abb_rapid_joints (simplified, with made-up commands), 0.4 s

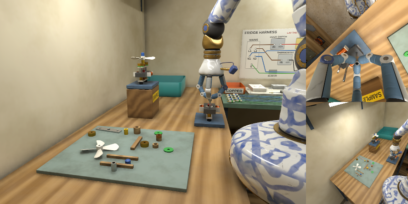R joints 55 19 11 122 -6 40 -69, 325 -269 102, 0 0 -100, 87 49 0, 7, tips 0 -12 132, 10 6 132, -10 6 132. Torso joints 491. Base. Camera 211 558 290, 37 -90 -24, -92 -38 -1
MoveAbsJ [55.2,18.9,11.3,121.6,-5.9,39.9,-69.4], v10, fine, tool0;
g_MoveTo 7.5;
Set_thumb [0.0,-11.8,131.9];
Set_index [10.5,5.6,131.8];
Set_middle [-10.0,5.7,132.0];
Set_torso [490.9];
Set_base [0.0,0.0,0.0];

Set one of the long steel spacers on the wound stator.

MoveAbsJ [55.0,19.6,11.1,121.9,-6.1,38.9,-69.2], v20, fine, tool0;
g_MoveTo 0.0;
Set_thumb [0.0,-6.1,128.6];
Set_index [1.9,0.4,125.0];
Set_middle [-2.0,0.9,126.8];
Set_base [0.0,0.1,0.0];
